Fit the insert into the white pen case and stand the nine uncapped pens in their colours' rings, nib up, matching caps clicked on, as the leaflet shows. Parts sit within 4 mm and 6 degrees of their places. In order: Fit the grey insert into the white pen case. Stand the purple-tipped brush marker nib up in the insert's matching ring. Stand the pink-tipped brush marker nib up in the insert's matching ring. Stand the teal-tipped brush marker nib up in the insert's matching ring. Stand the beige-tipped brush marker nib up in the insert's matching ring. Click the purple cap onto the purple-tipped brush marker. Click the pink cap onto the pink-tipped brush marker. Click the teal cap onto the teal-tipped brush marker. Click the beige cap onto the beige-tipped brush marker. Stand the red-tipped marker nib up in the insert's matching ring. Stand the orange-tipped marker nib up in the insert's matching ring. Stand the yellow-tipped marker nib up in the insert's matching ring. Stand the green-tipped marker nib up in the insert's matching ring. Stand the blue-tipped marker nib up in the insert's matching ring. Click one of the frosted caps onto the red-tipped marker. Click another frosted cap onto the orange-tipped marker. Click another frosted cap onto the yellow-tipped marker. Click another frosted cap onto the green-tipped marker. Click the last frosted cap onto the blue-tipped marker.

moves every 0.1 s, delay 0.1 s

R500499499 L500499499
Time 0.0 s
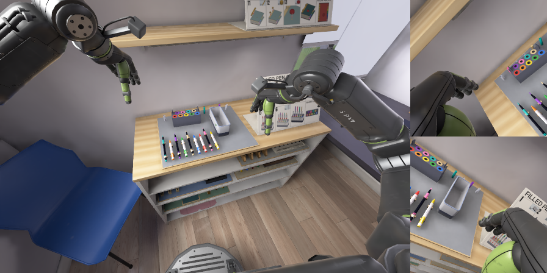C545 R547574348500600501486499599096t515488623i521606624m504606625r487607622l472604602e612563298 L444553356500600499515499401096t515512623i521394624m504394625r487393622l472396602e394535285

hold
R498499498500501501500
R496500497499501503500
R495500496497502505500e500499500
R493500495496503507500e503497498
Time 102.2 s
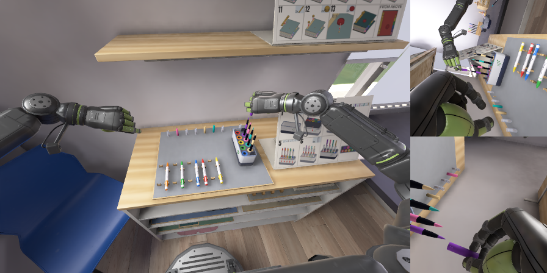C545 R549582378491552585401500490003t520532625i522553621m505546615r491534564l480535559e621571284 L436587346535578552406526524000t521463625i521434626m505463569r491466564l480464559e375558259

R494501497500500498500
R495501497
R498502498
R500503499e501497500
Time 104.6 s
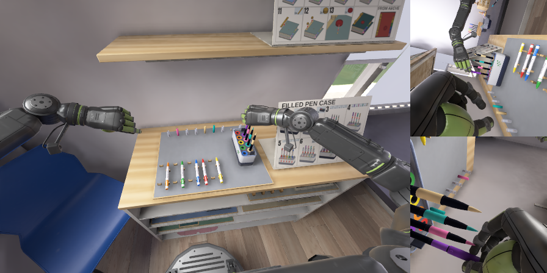C545 R548594379492549587401502490001t519527626i521548619m505538609r491534564l480535559e621575283 L436587347535578552406526524000t521463625i521434626m505463569r491466564l480464559e375558261

R501507500
R500503500
R500501500t501508498
R500500499t502512497i500494496
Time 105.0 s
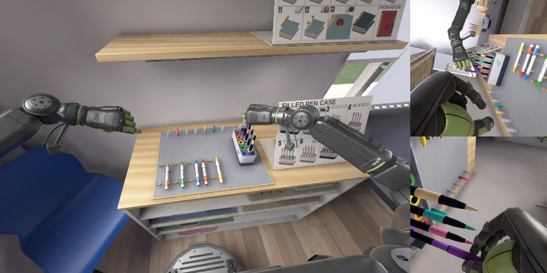C545 R548594378493551586401503490001t519528626i520549619m505539609r491534564l480535559e621574283 L436587346535578552406526524000t521463625i521434626m505463569r491466564l480464559e375558260

Rt502515497i500493496m500502503
R500501498
Rt502514497
Rt504499499i501508503m500501500
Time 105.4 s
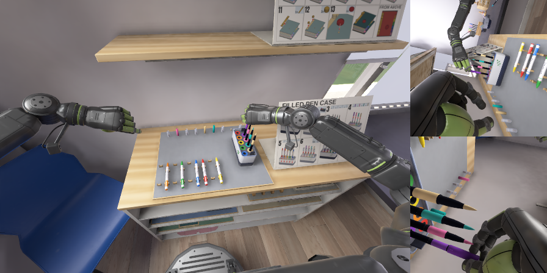C545 R547594378493552585401502490001t520529626i522549619m504540611r491534564l480535559e621574283 L436587346535578552406526524000t521463625i521434626m505463569r491466564l480464559e375558260

Rt504494499i500508504m500500499
Rt505494498i500508503
Rt502492499i500507502m500500501
Rt498495500
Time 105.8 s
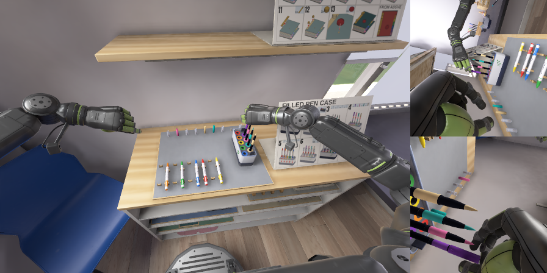C545 R547594377493552585401502490010t524523624i522557622m504539609r491534564l480535559e621574283 L436587346535578552406526524000t521463625i521434626m505463569r491466564l480464559e375558260

Rt497498501i501504501
Rt497500501i501502500
hold
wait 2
R501490492
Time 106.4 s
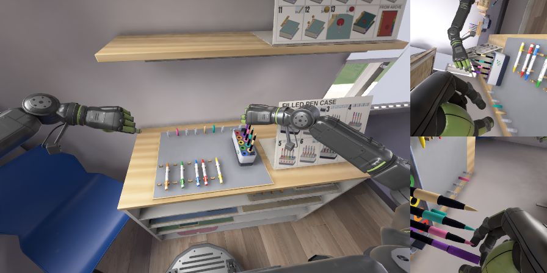C545 R547594377493552585401502490015t521520625i523562623m504538609r491534564l480535559e621574283 L436587346535578552406526524000t521463625i521434626m505463569r491466564l480464559e375558260

R498480486
R482478485500501500500t500502500i499499501
R464486488500503500500t499504499i498497500
R452498496500504500500t499505499i498496500
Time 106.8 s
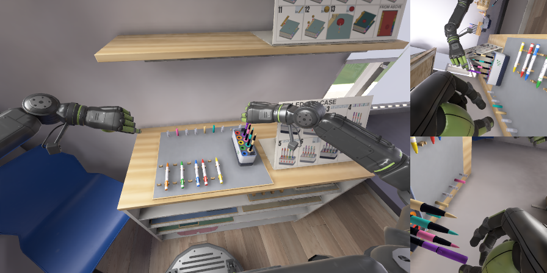C545 R545588373493552585400502491016t521521625i523562623m504539610r491534564l480535559e622572282 L436587346535578552406526524000t521463625i521434626m505463569r491466564l480464559e375558259

R448507503500505501500i498497500
R447513506500506501500t500503500
R448516506501506500500i499499501
R450518507501506500500
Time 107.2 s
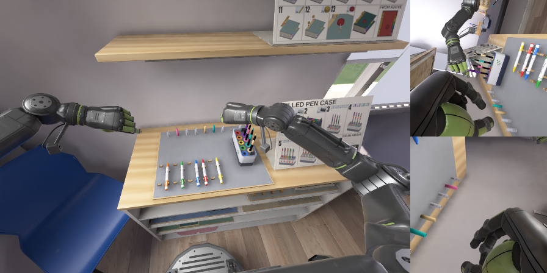C545 R524591373499552585400502498009t520525625i522560624m504538610r491534564l480535559e608583294 L436587346535578552406526524000t521463625i521434626m505463569r491466564l480464559e375558259

R451519507500506500500i499500501
R451521508500507500500
R452523508501507500500
R453524508501506501500
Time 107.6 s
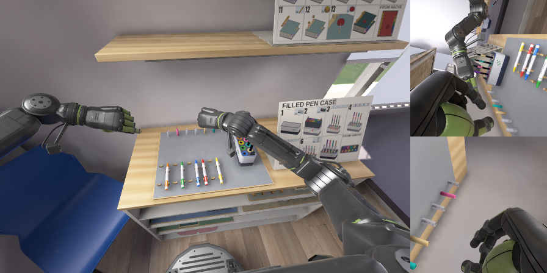C545 R503599377507552585400502508009t520527625i521562626m504538609r491534564l480535559e586594302 L436587346535578552406526524000t521463625i521434626m505463569r491466564l480464559e375558259

R454525509501506501500
R454525510501507500500
R454526510500507500500
R455527509500506501500
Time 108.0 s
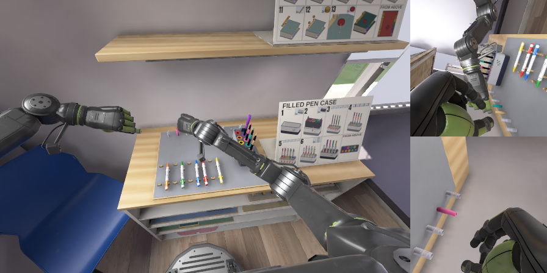C545 R483610381516552584402501518009t520527625i521562626m504538609r491534564l480535559e563602303 L436587346535578552406526524000t521463625i521434626m505463569r491466564l480464559e375558259

R458527509500506501500
R465523508500505500500e459491502
R475517506501504500500e473485507
R489509504e487489506
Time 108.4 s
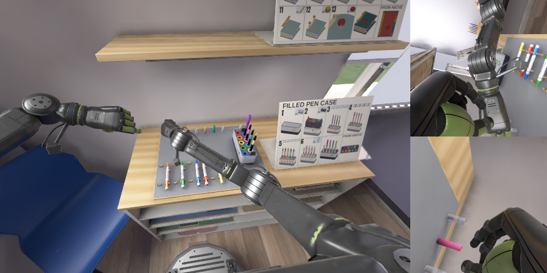C545 R464621385523552582404500527009t520527625i521562626m504538609r491534564l480535559e542601302 L437587346535578552406526524000t521463625i521434626m505463569r491466564l480464559e376558259

hold
hold
hold
hold
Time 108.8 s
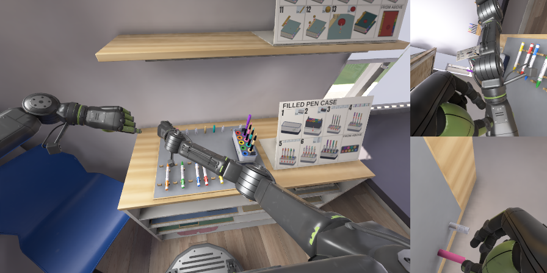C545 R461624386525551582404500529009t520527625i521562626m504538609r491534564l480535559e538599303 L437587346535578552406526524000t521463625i521434626m505463569r491466564l480464559e376558259

hold
R501499500
R502498500
R502498500
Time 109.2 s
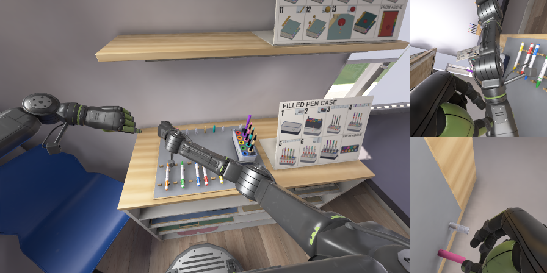C545 R461624386525552582404500529009t520527625i521562626m504538609r491534564l480535559e539599303 L437587346535578552406526524000t521463625i521434626m505463569r491466564l480464559e376558259

hold
hold
hold
R504506507e499494505
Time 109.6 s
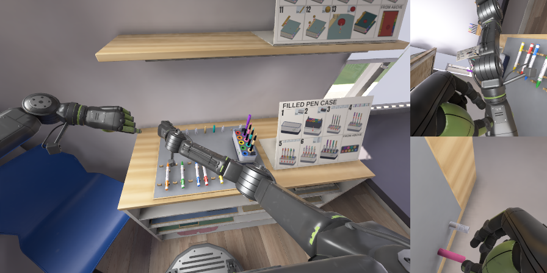C545 R462624386524552582404500529009t520527625i521562626m504538609r491534564l480535559e539598303 L437587346535578552406526524000t521463625i521434626m505463569r491466564l480464559e376558259

R507512515e499490508
R508513517e499487509
R506510513e498488508
R504505507e498492505
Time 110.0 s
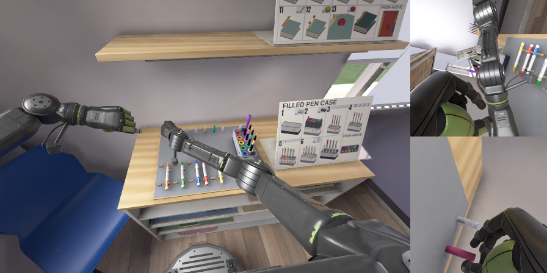C545 R463629392525551582404500529009t520527625i521562626m504538609r491534564l480535559e539595306 L437587346535578552406526524000t521463625i521434626m505463569r491466564l480464559e376558259

hold
hold
hold
Rt499507500i500496500m502505505
Ri500492497
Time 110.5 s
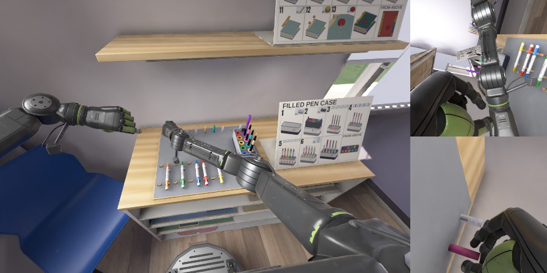C545 R464630393524551582404500529009t520527625i521562626m504538610r491534564l480535559e539593307 L437587346535578552406526524000t521463625i521434626m505463569r491466564l480464559e376558259

Rt500505500i500492497
Ri499492497m501505504
Rt500502500i499492497m502506504
Rt500504499m501506504
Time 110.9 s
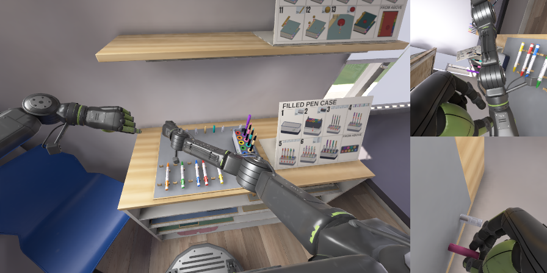C545 R464630393524551582404500529002t520532625i521555624m505541613r491534564l480535559e539593307 L437587346535578552406526524000t521463625i521434626m505463569r491466564l480464559e376558259

Rt500505499m501507505
Rt500506499
Rm500505504
Rt501507498m500503502
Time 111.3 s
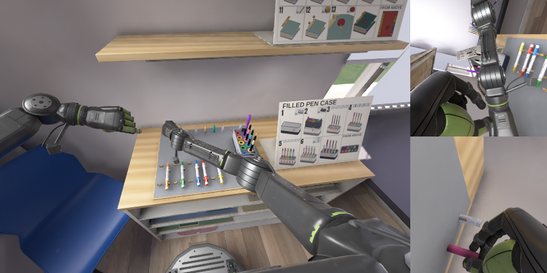C545 R464629394524551582404500529003t520532625i521554623m505545615r491534564l480535559e539593308 L437587346535578552406526524000t521463625i521434626m505463569r491466564l480464559e376558259

hold
hold
R502487499e504490508
R505474498e511485513
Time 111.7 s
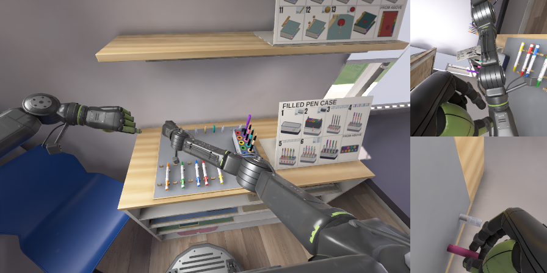C545 R464629393524552582404500529003t520532625i521554623m505545615r491534564l480535559e539593307 L437587346535578552406526524000t521463625i521434626m505463569r491466564l480464559e376558259

R518466495500498500500t499502500m500496498
R533469490500496500500t499503499m500494496
R544472487500495500500t498504499m499494495
R548474485500494500500t498506498m499495496
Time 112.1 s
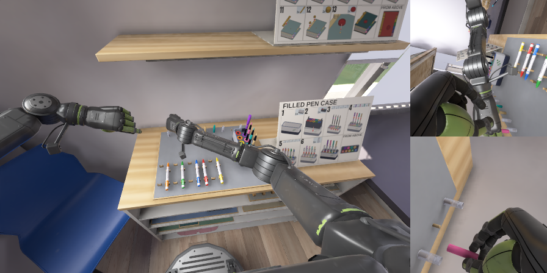C545 R473616391521551583403500525002t520530625i521553623m505542613r491534564l480535559e551589312 L437587346535578552406526524000t521463625i521434626m505463569r491466564l480464559e376558259

R550476485500493500500t500507498m500500501e558494496
R550476486500494500500t502509498m500503502
R550476486500494500500
R549475486500494500500
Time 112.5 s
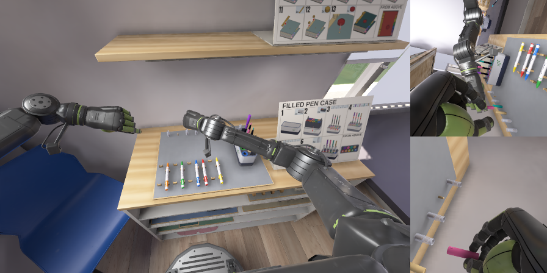C545 R493607385514552585401500516001t519531625i521553623m505541613r491534564l480535559e576587311 L436587346535578552406526524000t521463625i521434626m505463569r491466564l480464559e375558259

R550475486500494500500
R550475486500494500500
R550475485500494501500
R550475485500494501500
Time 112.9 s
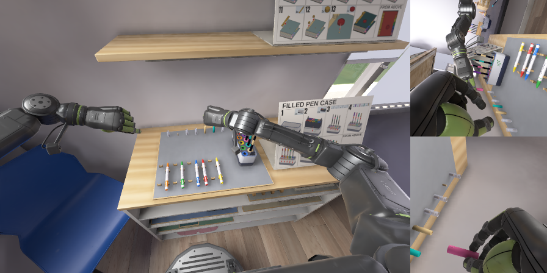C545 R513597379506552585400500507002t519532625i521554623m505543613r491534564l480535559e598578305 L436587346535578552406526524000t521463625i521434626m505463569r491466564l480464559e375558259

R550475486500494500500
R550475487501494500500
R549475486501494500500
R548477487500494500500
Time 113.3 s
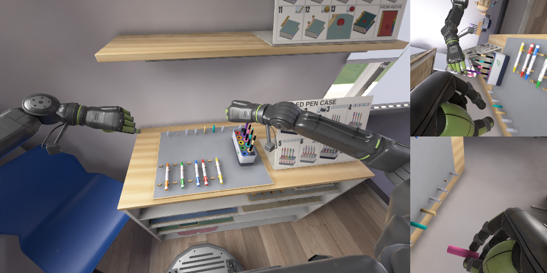C545 R534587373498551586400500498002t519532625i521554623m505543613r491534564l480535559e617564292 L436587346535578552406526524000t521463625i521434626m505463569r491466564l480464559e375558259

R541483489500495500500
R532490492500496501500
R518496495
hold
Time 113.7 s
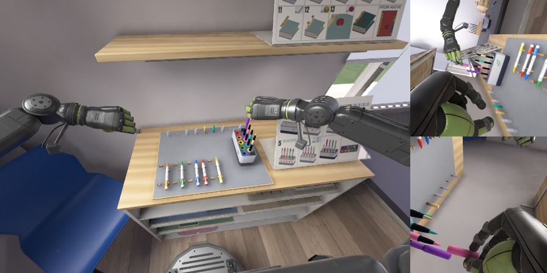C545 R549581369491551585400499491002t519532625i521554623m505543613r491534564l480535559e627555279 L436587346535578552406526524000t521463625i521434626m505463569r491466564l480464559e375558260

hold
hold
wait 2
R500499498
hold
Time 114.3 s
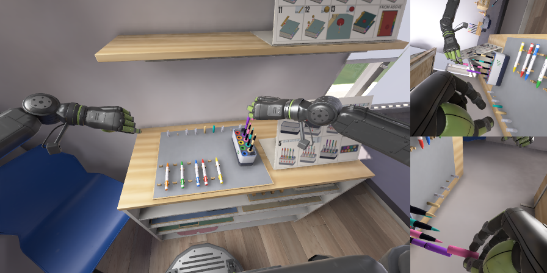C545 R549581369491552585400499491002t519532625i521554623m505543613r491534564l480535559e628555277 L436587346535578552406526524000t521463625i521434626m505463569r491466564l480464559e375558259

hold
hold
R500501498500500501500
R499503498500500505500
R499504498499500507500
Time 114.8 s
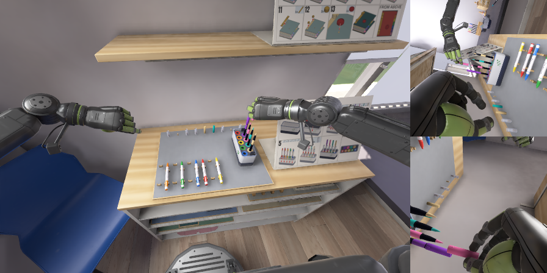C545 R549582369491552585400498491002t519532625i521554623m505543613r491534564l480535559e628555277 L436587346535578552406526524000t521463625i521434626m505463569r491466564l480464559e375558259

R500503499499500505500
R500503499
R499504499
R499504499
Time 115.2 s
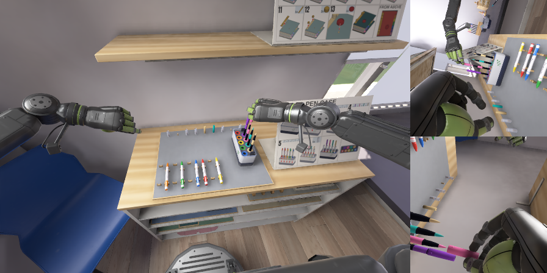C545 R549584369487552585401491491002t519532625i521554623m505543613r491534564l480535559e628556276 L436587346535578552406526524000t521463625i521434626m505463569r491466564l480464559e375558259

R500504499
R500504498
R500503498
hold
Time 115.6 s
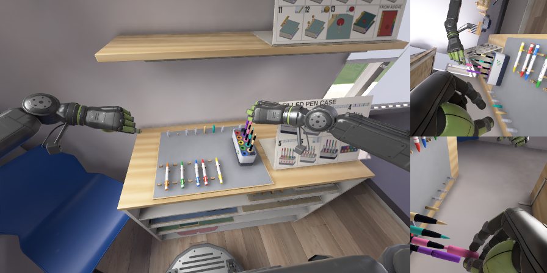C545 R549586368487552585401491491002t519532625i521554623m505543613r491534564l480535559e628556276 L436587346535578552406526524000t521463625i521434626m505463569r491466564l480464559e375558259

hold
hold
R500506499
R500515499
